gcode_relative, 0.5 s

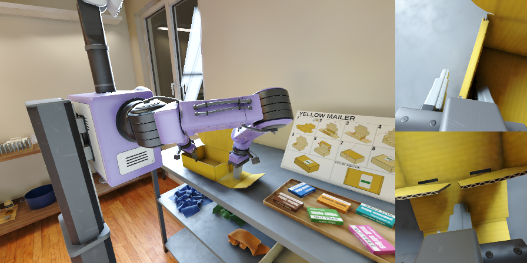R 482 -182 17, 1 18 -98, 100 1 1, 0. L 475 126 35, 51 27 -81, 15 -96 -23, 41. Base. Camera -154 -670 469, 63 73 -27, 74 -67 -8

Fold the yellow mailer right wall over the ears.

T2 G91 G1 X2.1 Y0.5 Z-11.5 A0.0 B0.0 C0.0 S40.5
